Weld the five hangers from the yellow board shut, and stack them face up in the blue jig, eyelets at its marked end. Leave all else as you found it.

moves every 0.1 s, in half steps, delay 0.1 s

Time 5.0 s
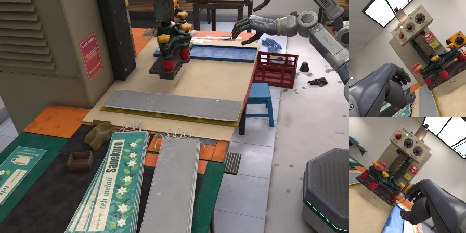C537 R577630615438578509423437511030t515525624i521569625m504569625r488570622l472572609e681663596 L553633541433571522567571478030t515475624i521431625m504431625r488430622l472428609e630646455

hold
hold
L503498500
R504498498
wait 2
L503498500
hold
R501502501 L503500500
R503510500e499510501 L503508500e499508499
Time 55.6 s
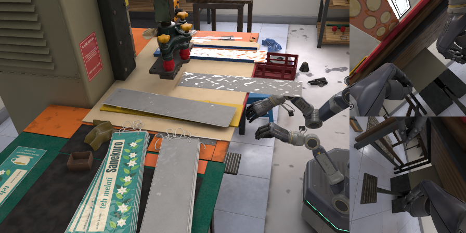C537 R579778599452584525422473444000t515542624i521552626m504550625r488551621l473553609e672798620 L579767554424560524552579467000t514456624i522448626m504449625r487449622l472447609e667812489

R452564473460520475500 L448606528479520454500
R452574476463520475500 L448606528479520454500i499504499
R456584477469520475500 L448606528479520454500t501497499i499503499
R463594481480522477500 L446606530479520454500
R472600483489520479500e496504483 L445606529479520454500i500502499
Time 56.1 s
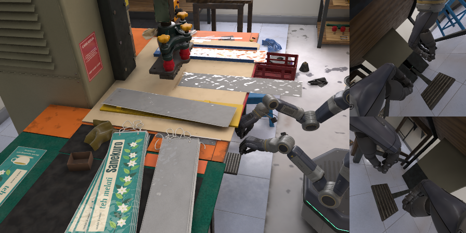C537 R568797592476597502408478467000t515542624i521552626m504550625r488551621l473553609e666797614 L567796561457588520569546445000t514458624i521449626m504449625r487449622l472447609e653810496

R476602484495518482500 L446604527478518456500
R481602488498516485500 L453604525481516461500
R490604494 L473606516490510478500t501496499
R499606499 L493608505t501496499i500499500
R501606499500500500500 L503610500t501497499
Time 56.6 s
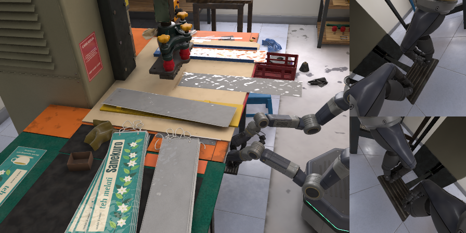C537 R563829589492600498402492482000t515542624i521552626m504550625r488551621l473553609e665799609 L556829567495600506569508429000t514459625i521451625m504449625r487449622l472447609e635802502

R503618500t501507498i499495498m500498499 L504620498t501495498i500500499
R503628500t501513495i499492496m500497498 L503630500t501490496i500502498m500502499
R504626501t501517493i499490496m500496498 L503628500t501486495i500504498m500503499
R503626503t502519492i499489495 L504626498t501484494i500505498
R503622503i499490496 L504624498t501483493i499505497
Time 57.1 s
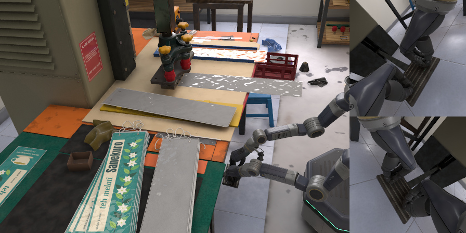C537 R562855588492600498402492482000t515542624i521550625m504549624r488551621l473553609e668802605 L556855568494600507570509429000t515460624i521451625m504451624r487449622l472447609e639804501

R504606501 L504606498t501485495i499504498
R507586501 L505586497t502485495
R511572502t503519492 L510574495t502484494i499504497
R511570502 L510572495497500497500t502486495i499504498
R514562502 L511562494t502486496
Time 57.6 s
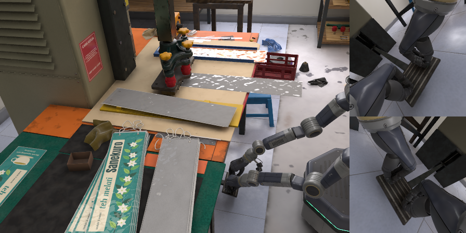C537 R561874588490599498402490482000t514542624i521548624m504547623r488550621l473553609e663799602 L555874568492599507570511429000t514459624i521452625m504453623r488450621l472447609e636802504

R514552502 L514554494
R517544502 Lm500499501
Lt502492498i500501500m500498501
hold
hold
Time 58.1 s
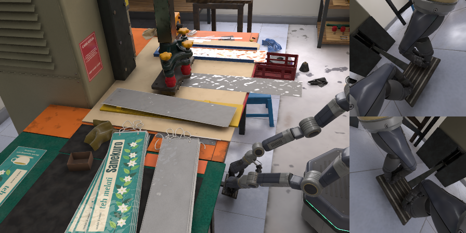C537 R561877588490599498402490483000t514541624i521547624m504547623r488550621l473553609e661798601 L554877568492599507570510429000t514459625i521452625m504453623r488450621l472447609e634800505

hold
hold
hold
hold
hold
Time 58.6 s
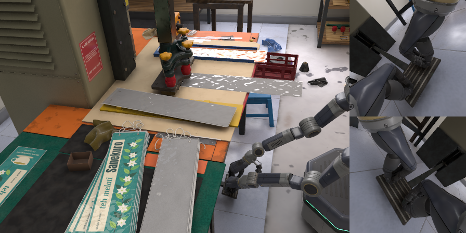C537 R561877588490599498402490483000t514541624i521547624m504547623r488550621l473553609e661798601 L554877568492599507570511429000t514459625i521452625m504452623r488450621l472447609e634801505

hold
hold
hold
hold
hold
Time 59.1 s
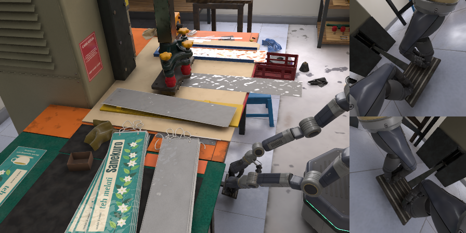C537 R561877588490599498402490483000t514541624i521547624m504547623r488550621l473553609e661798601 L554877568492599507570511429000t514459625i521452625m504452623r488450621l472447609e634801505

hold
hold
hold
hold
hold
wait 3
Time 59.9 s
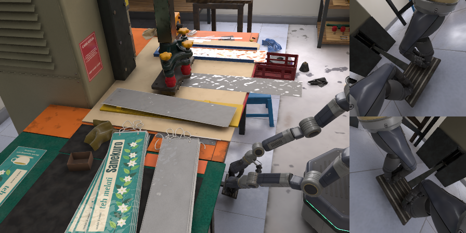C537 R561877588490599498402490483000t514541624i521547624m504547623r488550621l473553609e661798601 L554877568492599507570511429000t514459625i521452625m504452623r488450621l472447609e634801505

hold
R517534502 L515536492
R516514501 L514516494
R516488501e525512517 L514488494
R514454502 L512456495
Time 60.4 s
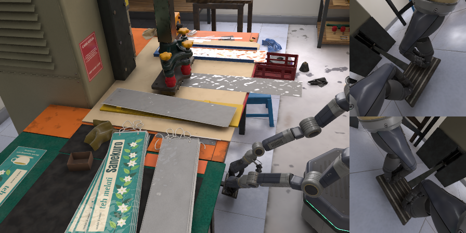C537 R561876588490599498402490483000t514541624i521547624m504547623r488550621l473553609e662799602 L554875568492599507570511429000t514459625i521452625m504452623r488450621l472447609e635801504

R511430502 L510432495
R509414502m500498499 L507414498t502490497
R504394501 L504396498t502490497i499504498m500501500
R503392503 L503394500
R503394503 L503396500t502492497i499504498
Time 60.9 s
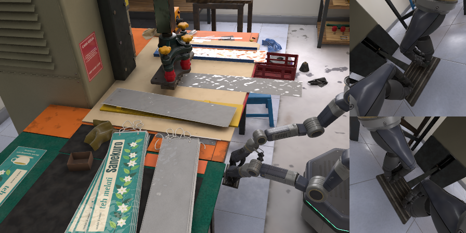C537 R562852588491600498402491482000t514543624i521550625m504548624r488551621l473553609e669802606 L556852567494600507570509429000t514457624i522450626m504450625r487449622l472447609e639805501

R504394501 L503396500t502495498i499503499m500501500
R507394501501500501500 L507396493501500501500i499500500
R524400500501506514500t503509496i499494497m500500499r500503500l500503500 L518400462518504510500t502499500i500496501m500498500r500497500l500497500
R541406502502514528500t502497500i500504500m500507501r500507500l500506500 L529406429532506521500t502506500i500494500m500493500r500492500l500493500
R551406503503516535500t501489501i500510500r500510500l500509500e564532488 L535406413541506526500t502511500i500488501m500491500l500489500
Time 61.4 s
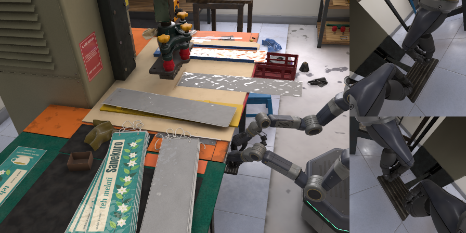C537 R564823589487599498402487484000t514545623i521551626m504549624r488551621l473553609e669801608 L557823564490599512568515429000t513458624i521449626m504450625r487449622l472447609e639805500

R551408503505516537500t501488501i500511501m500507500l499508500 L535406413543508527500t501511500i500490499m500489500r500492500
R550410501503516535500i500506500m500507500l500506500 L535408413543508527500r500494500l500494500
R550410501503516535500i500502500 L533408412543508527500
R550412504503516535500 L532408413541506526500
R550414501503516535500 L533408415541506526500r500499500
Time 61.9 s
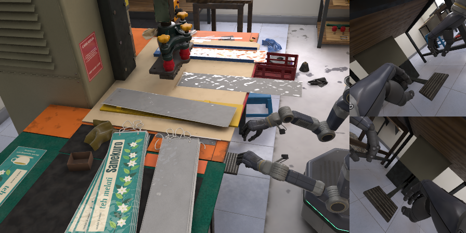C537 R577798589455589506411455498013t515533624i521561626m504560625r488561621l472564609e685809602 L565796542469581550554558439016t515469624i521438625m504437625r487438622l472435609e657811490

R550414501503516535500 L532408416538506526500
R548414500503516535500 L528406418537504525500
R548416500503516535500 L525404421534502522500
R548416500503516535500 L523402424530500521500
R548416500505514534500 L517398427524496518500
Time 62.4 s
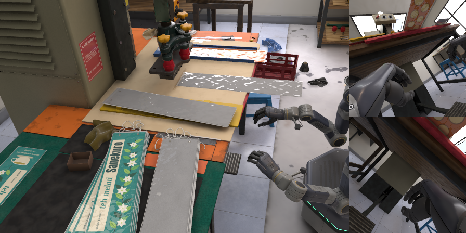C537 R589773590429568518432427509014t515532624i521561626m504561625r488561621l473564609e697812594 L572770520456549575535586463017t515469624i521438625m504437625r487437622l472435609e660812488

R547416502506514532500 L513396431519494514500
R547418502506516532500 L508394437513490509500
R547418499506514532500 L502390443506484505500
R549418499507514531500 L494384449497478500500
R549418499507514531500 L488382457490474494500
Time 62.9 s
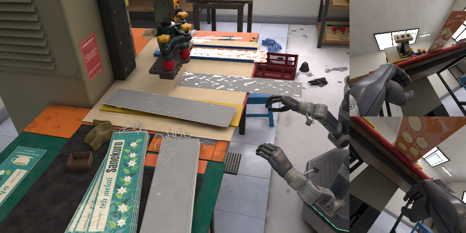C537 R602748590415542531459409512014t515532624i521561626m504561625r488561621l473564609e700812592 L574740501445532577526594479017t515469624i521438625m504437625r487437622l472435609e645808483

R548420497509512526500 L480382466482470487500
R548420497508510524500 L473384470479466484500
R545420497510508522500 L463388478479466484500
R541422496510508522500e429484517 L454394486479468484500
R534422495510506519500 L446414497482474487500
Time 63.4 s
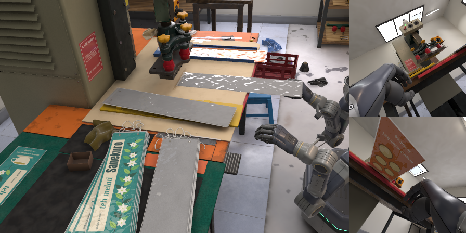C537 R615725590411517543484402507014t515532624i521561626m504561625r488561621l473564609e689811594 L566708490431550552543586474017t515469624i521438625m504437625r487437622l472435609e613781466

R524426494509504516500 L440436508487480491500
R514438494506502514500 L430460518493486493500
R507454495505500510500 L426476525497490495500
R504476496503500505500 L438488525497494497500
L456492520499496499500
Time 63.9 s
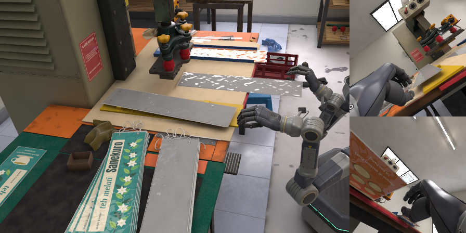C537 R620707588411502546498400501014t515532624i521561626m504561625r488561621l473564609e667803597 L551693491429561534556579474017t515469624i521438625m504437625r487437622l472435609e603758463

L475494513
R501500501
hold
hold
hold
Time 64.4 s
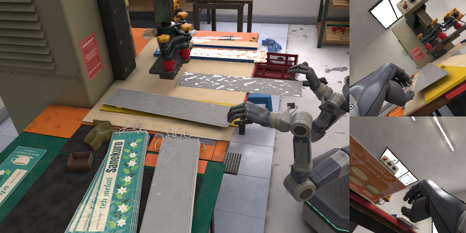C537 R620705588411500546500400500014t515532624i521561626m504561625r488561621l473564609e667802597 L542692494429563532558578475017t515469624i521438625m504437625r487437622l472435609e601756465

hold
R501500501 L503500503
R502500504
hold
R501500501
hold
R501500499
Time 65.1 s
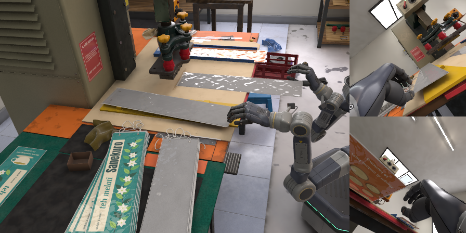C537 R620705588411500546500400500014t515532624i521561626m504561625r488561621l473564609e667803597 L542692495429563532558578475017t515469624i521438625m504437625r487437622l472435609e601756465

R496500483500498500500 L501508501502500504500
R488498465500494500500 L499518501502498510500
R480498444500490500500 L496526502505498515500
R475498429500488500500 L495528506507500517500
R473498428501488501500 L489520506503500511500
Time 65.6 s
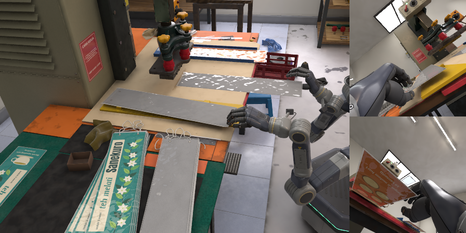C537 R617705579409501542499400500014t515532624i521561626m504561625r488561621l473564609e664801595 L541697495424556533551583478017t515469624i521438625m504437625r487437622l472435609e603764467

R475498438503488500500 L488506508502500507500
R476500446504490498500 L488498508
R475500453504490498500t500502500i500496499m500497500r500497500l500497500e481488497 L489498506
R478500464504492498500t500504500i500494499m500496500r500496500l500495500 L493498505
R486500477504494498500i500494500m500496500r500496500l500495500 L496498504t500497500i500503500m500503500r500504500l500503500
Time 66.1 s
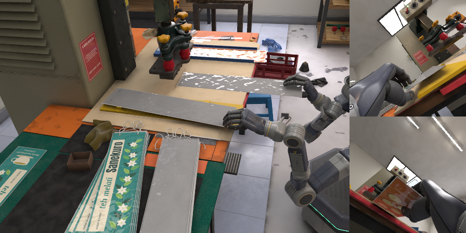C537 R609705562405500532499400497012t515533624i521559625m504560625r488560621l473563609e658797590 L537698497422552534547586479017t515469624i521438625m504437625r487437622l472435609e605769469

R494498486503496500500t500504500m500495500r500495500l500495500 L500498503501500501500t500495500i500505500m500504500r500505500l500505500
R498498496503498500500t500503500i500496500m500495500r500495500l500495500 L501498501502500504500m500504500r500505500
R503498500506500500500t500503500i500495500m500495500r500495500l500495500 Lt500496500i500505500m500505500r500505500l500505500
R503498503506500500500t499503500m500496500r500496500l500496500 L503498500500500503500t500496500i500505500m500504500r500505500l500505500
R503500503504500498500t499504500i500499500 L504498501t500496500i500505500m500505500r500505500l500505500
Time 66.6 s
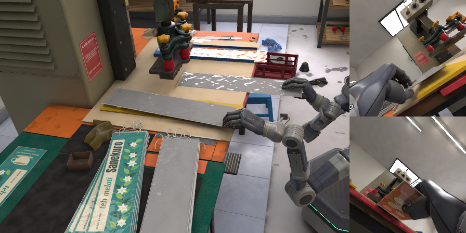C537 R607705560405500531498400492000t516538624i521553626m504553625r488553622l472555609e656796590 L537698497421550534546587480007t515464624i521443625m504442625r487443622l472441609e605770470

R501498501504500498500t500503499i499497499m500500499r500494500l500495500 L504498501503500503500t500495500i500506500m500505500r500505500l500505500
R503490503507500504500t501510496i499493497m500498498 L518496495502500504500t500501500i500501500m500505500
R506476508511502512500t502516493i499489495m501496498 L536496487502500504500t500496499i500503499m501500500r500504500l500505500
R511462523517502517500t502518492i499489495r501497499 L555498477505500512500t501489496i499505497m501500499
R514450545521504519500t502518493r501497498 L569502471508500521500t502481493i499505497m501501498
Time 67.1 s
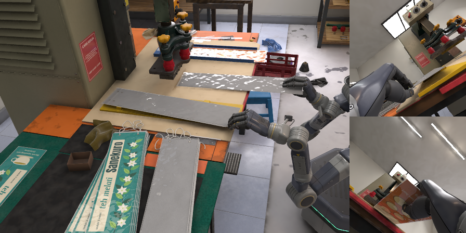C537 R608701561405493531503401484000t516539624i521552625m504551624r487548622l472549609e656796592 L542698495419546536542589482001t515464625i521449626m504447625r487450622l472448609e606772469

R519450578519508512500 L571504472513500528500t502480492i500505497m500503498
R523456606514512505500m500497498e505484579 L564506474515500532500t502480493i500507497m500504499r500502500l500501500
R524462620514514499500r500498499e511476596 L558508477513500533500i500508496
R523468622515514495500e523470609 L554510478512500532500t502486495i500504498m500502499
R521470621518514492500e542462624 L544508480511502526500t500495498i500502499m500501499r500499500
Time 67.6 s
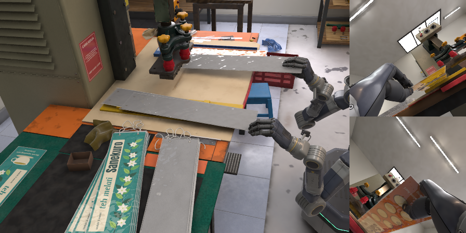C537 R612690584409482537506405469000t516540624i520552625m504550624r488548622l472549609e657792611 L558698488410520539518598492000t515461624i521449626m504448625r487452622l472450609e619790472

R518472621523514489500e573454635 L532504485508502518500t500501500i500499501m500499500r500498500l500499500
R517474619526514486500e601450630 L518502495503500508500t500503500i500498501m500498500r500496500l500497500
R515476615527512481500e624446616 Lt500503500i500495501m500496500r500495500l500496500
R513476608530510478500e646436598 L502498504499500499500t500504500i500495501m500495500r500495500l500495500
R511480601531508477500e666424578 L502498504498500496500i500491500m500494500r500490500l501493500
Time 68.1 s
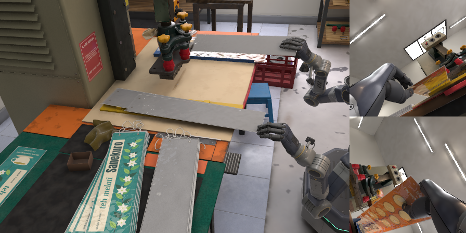C537 R617683617412484545489415449000t517540624i520552625m504550624r487548622l472549609e679778646 L565699485408504540504600498002t515463624i521446627m504446624r487449622l472448609e627798474

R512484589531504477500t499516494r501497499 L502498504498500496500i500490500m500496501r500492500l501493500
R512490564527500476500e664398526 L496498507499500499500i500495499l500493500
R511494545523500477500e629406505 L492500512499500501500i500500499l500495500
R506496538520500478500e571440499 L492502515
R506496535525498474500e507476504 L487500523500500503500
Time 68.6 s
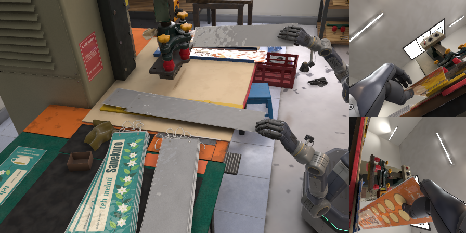C537 R620679640411493545468438428000t517541624i520553626m504550624r488546621l472549609e723753658 L564699488408506540506600497012t515466624i521438626m504440625r487439622l473438609e626797475

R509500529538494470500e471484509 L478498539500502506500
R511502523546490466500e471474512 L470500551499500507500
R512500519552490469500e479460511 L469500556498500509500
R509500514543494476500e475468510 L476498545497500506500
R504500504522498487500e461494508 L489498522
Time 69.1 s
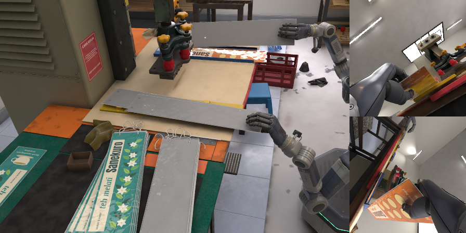C537 R622680647408502539461481410000t517540624i520553626m504550624r488546621l472549609e720746660 L557699500408502540500600496012t515466624i521439626m504440625r487439622l473437609e626798481

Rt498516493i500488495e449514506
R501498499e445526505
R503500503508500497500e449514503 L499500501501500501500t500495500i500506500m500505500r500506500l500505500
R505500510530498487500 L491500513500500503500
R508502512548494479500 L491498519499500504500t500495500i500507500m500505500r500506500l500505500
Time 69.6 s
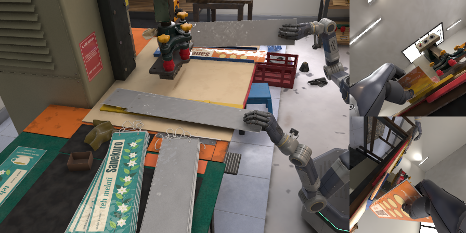C537 R623680648408503538462490408000t517540624i522552625m504550624r488546621l472549609e707748662 L556699502408501540499600496010t515466624i521440626m504441625r487440622l473438609e625798482

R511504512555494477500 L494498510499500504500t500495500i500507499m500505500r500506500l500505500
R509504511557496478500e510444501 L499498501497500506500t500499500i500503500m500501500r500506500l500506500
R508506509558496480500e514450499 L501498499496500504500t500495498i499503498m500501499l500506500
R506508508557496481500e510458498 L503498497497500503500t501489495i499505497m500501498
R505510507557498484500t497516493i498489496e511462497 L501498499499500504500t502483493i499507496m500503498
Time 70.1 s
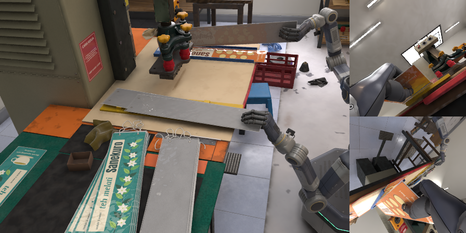C537 R625682651406503535471549418000t517540624i522552625m504550623r488546621l472549609e708734663 L554699505408498540495600493000t515461624i521447625m504447625r487450622l472448609e626797482

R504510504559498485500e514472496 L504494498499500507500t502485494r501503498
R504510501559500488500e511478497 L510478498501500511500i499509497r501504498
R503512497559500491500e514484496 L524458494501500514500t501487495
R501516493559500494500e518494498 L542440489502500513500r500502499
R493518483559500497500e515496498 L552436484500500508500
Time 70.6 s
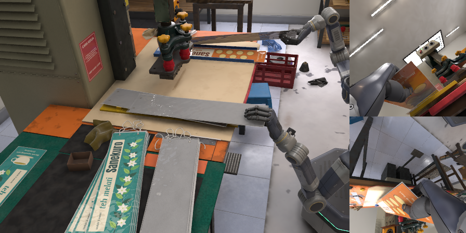C537 R625685652406494533480588458000t516540624i520552626m504550624r488547622l472549609e711727662 L558692504409490540486599493000t515459623i521447625m504448624r488451621l472449609e624796481

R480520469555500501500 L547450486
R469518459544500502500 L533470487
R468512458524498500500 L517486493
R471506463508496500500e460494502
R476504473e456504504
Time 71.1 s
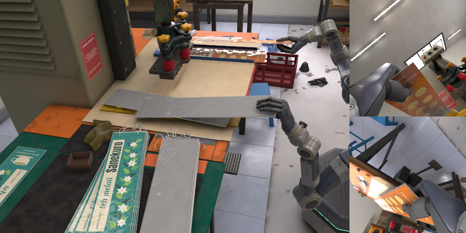C537 R618690643405483528481598494000t516540624i520552626m504550624r488547622l472549609e711725661 L567682501409488540484598493000t516459623i521447626m504448624r487451621l472449609e618790480

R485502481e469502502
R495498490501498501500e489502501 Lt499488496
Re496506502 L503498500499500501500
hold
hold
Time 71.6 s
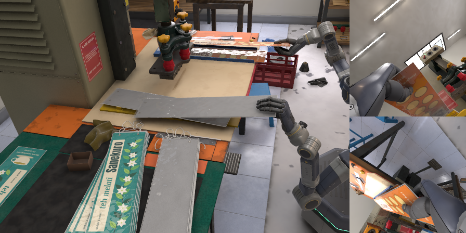C537 R615690640405483526481598495000t516540624i520552626m504550624r488547622l472549609e704725662 L567682501409488540484598492000t516459624i521447626m504448624r487451621l472449609e618790480

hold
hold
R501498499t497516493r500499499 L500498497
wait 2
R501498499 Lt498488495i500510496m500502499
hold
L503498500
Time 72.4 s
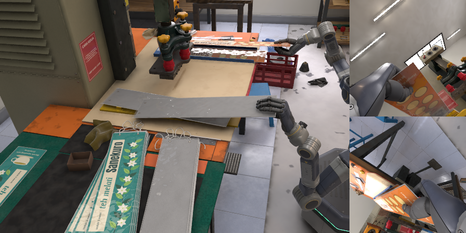C537 R615690640405483526481598494000t516540624i520552626m504550624r488547621l472549609e704725662 L566682501409488540484598492000t516459624i521447626m504448624r487451621l472449609e618790479

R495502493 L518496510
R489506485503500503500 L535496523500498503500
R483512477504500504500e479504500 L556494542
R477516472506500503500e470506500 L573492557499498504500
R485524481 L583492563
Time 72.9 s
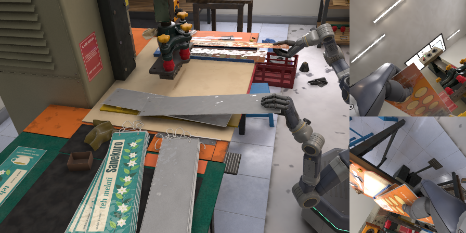C537 R613692637405482526480598496000t516540624i520552626m504550624r488547621l472549609e702725662 L574682507409487539483598492000t516459624i522447625m504448624r487451621l472449609e617790484

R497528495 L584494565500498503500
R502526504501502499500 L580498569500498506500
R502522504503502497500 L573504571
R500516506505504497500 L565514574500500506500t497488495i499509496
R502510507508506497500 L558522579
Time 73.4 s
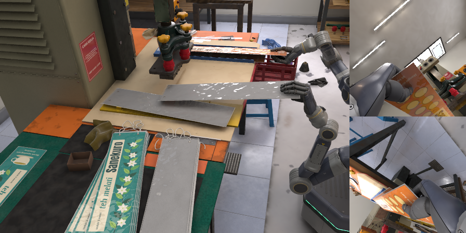C537 R610698635405482526481598498000t516540624i520552626m504550624r488547621l472549609e700729662 L594681523409485538480598491000t516459624i522447625m504448624r487451621l472449609e618789502

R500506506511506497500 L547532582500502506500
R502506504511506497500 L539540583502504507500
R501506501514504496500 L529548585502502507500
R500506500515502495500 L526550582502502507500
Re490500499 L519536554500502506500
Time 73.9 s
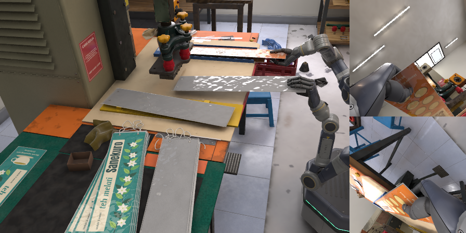C537 R610701637406484529485599508000t516540624i520552626m504550624r488547621l472549609e701727662 L607690546410481539476597493000t515460623i522447625m504448624r487451621l472449609e642802513

Re473516500 L508512518
R501498496t497515494i500490496m500498499r500499500e462528501 L500500500
R500500497503500500500t498507498i500495499m500499500r500499500e473520500 L502508510500500503500
R501502499507500498500t500499500i500501500m500501500r500501500e490506499 L507522528502502504500
R501502499503500497500t500498500i499502500m500502500r500502500l500502500 L510532533t497488496m501503499
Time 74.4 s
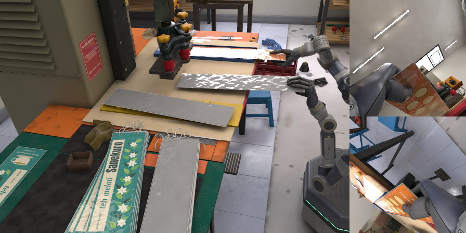C537 R610702637405484528488598514000t516539624i521552626m504550624r487547622l472549609e695730662 L610696557411478540473596493000t515460623i522447625m504448624r487451621l472449609e652807510

R500502497494500497500t500497500i500504500m500503500r500504500l500504500 L510534525502500504500
R500502497491500498500t500497500i500505500m500504500r500504500l499505500 L506530514
R503502497491500498500t500495500i500512500m500508501r501507500l500509500 L503522508500500503500
R518500495493498499500i500513499m500507501r500511500l500511500 L502512504
R538498488496494499500t500498500i500507496m500506501r500508500l501507500e527504503
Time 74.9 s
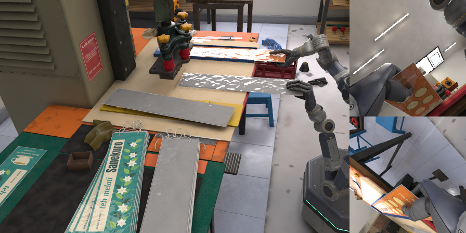C537 R610704637405488529490599511003t516535624i520552626m504554624r487551621l472553609e694730662 L612704564412476540471595494000t515459624i522447625m505449624r487451621l472449609e661810504

R564498482496492499500i501503499r499506500l500505500e557502505 L501500499
R586498475493488499500i501500500l500502500e551516503
R593500473493488499500i500499501
R589500475496488499500r500501500
R565494481497490500500
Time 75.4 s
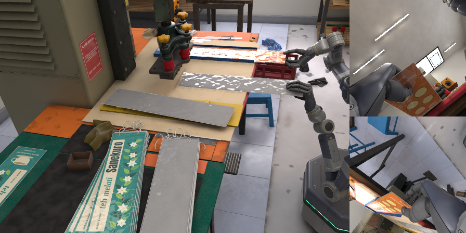C537 R629704632403490521491600503015t516532624i521562625m504561625r487561621l472563609e705734663 L613706564412475541470595494000t515459624i522447625m505448624r487451621l472449609e661810503

R533490490497492500500
R506482500
R488476505
R466482508501502499500
R447492512500506500500
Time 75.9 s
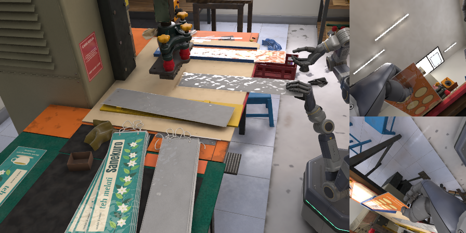C537 R637701630402491516491600501014t516532624i521561625m504561625r487562621l472564609e707734663 L612706564412475540470595494000t515459624i522447625m505448624r487451621l472449609e661810503

R436498512501510501500
R430500515501510501500e473482497
R427500515500512500500
R427500515500512500500 Lm500503498r501502499
R440498513501510501500i501501501
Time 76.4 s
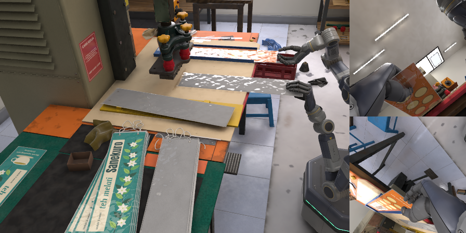C537 R618700635403491524492600502014t516532624i521561625m504561625r487562621l472564609e699729662 L612706564412475540470595494000t515459624i522447625m505448624r487451621l472449609e661810503

R459498509500508500500e469494496
R476498503e470504497
R483498501500504500500e470508497
R496498499e487504499
R508500497e510496501
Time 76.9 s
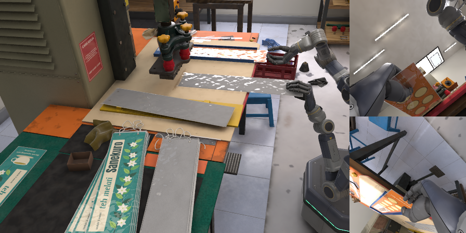C537 R607700638405491530492600503014t516532624i521561626m504561625r487562621l472564609e690727661 L612705564412475541470595494000t515459624i522447625m505449624r488451621l472449609e661810503

R524498492i499500500e523496504
R533498487
R528498490
hold
hold
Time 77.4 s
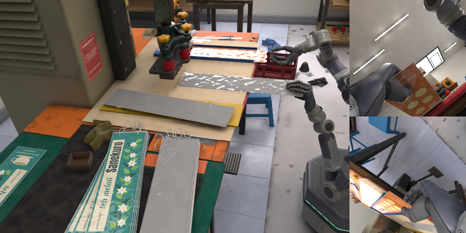C537 R613700636405491531492600503014t516532624i521561626m504561625r487562621l472564609e694727661 L612705564412475541470595494000t515459624i522447625m505449624r488451621l472449609e661810503

hold
hold
R508504491489498503500e517502502 L501498496500502500500
R517512483476498506500e530510505
R521526479465496509500e523540507 L501498496
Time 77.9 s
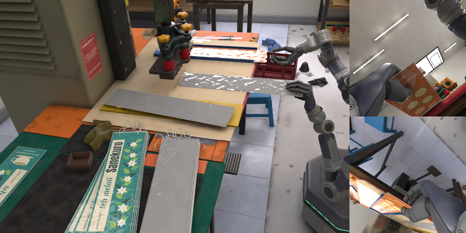C537 R614701635405492531490599496014t516532624i521561626m504561625r487562621l472564609e695727662 L612705564412475541471595494000t515459624i522447625m505449624r488451621l472449609e661810503

R517540478457494515500t499503500i500495500m500496500r500496500l500495500 L498500496500502500500t498492497i499507497r500501500
R511552478454494521500t499504500i500494500r500495500 Lt499497499i500502499m500501499
R506558478453494523500i500494500m500495500l500494500 Lt500501500i500499500m500499500r500499500l500499500
R503560481453494525500t500504500i500494500m500495500r500495500l501494500 Lt500502500i500498500m500498500r500498500l500497500
R500562482455496527500t500504500i500494499m500495500r500495500l501494500 Lt500503500i500497500m500496500r500496500l500496500
